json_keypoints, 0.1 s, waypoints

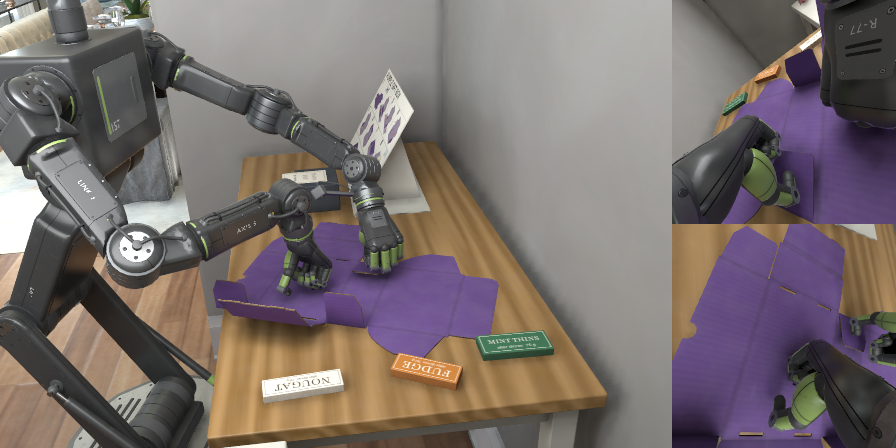R 452 -108 -2, -20 -42 -88, 40 79 -47, 8, tips 16 18 107, 20 42 63, 6 40 69, -10 40 66, -21 39 60. L 603 -28 10, 1 -4 -100, -48 88 -4, 10, tips 16 -18 107, 21 -42 63, 6 -43 74, -10 -40 66, -22 -39 60. Base. Camera 783 -1137 701, -20 87 -45, 98 19 -6
{"right": {"points": [476.0, -56.9, 104.3, 446.6, -118.8, 4.8, 457.8, -96.8, -8.2], "thumb": [16.0, 18.0, 106.8], "index": [20.2, 42.2, 63.3], "middle": [6.3, 39.6, 68.8], "ring": [-9.9, 39.7, 66.5], "little": [-21.5, 38.7, 59.7]}, "left": {"points": [602.6, -22.4, 130.2, 596.3, -14.6, 9.7, 610.4, -40.5, 11.0], "thumb": [16.3, -18.1, 106.7], "index": [21.0, -42.1, 63.4], "middle": [6.2, -43.3, 74.3], "ring": [-9.8, -40.2, 65.8], "little": [-21.6, -39.5, 59.6]}, "base": [0.0, 0.0, 0.000]}

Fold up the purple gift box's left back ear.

{"right": {"points": [475.0, -57.1, 90.6, 442.2, -122.2, -5.8, 453.2, -100.1, -20.2], "thumb": [16.1, 18.0, 106.7], "index": [21.0, 42.1, 64.1], "middle": [6.1, 43.7, 74.5], "ring": [-10.0, 39.8, 66.6], "little": [-20.7, 38.6, 59.8]}, "left": {"points": [603.8, -20.7, 128.7, 597.3, -15.0, 8.2, 610.9, -39.9, 9.7], "thumb": [16.3, -17.7, 106.7], "index": [21.1, -42.0, 64.2], "middle": [6.2, -44.0, 73.9], "ring": [-9.7, -40.2, 64.9], "little": [-21.1, -39.3, 58.6]}, "base": [0.0, -0.1, 0.001]}
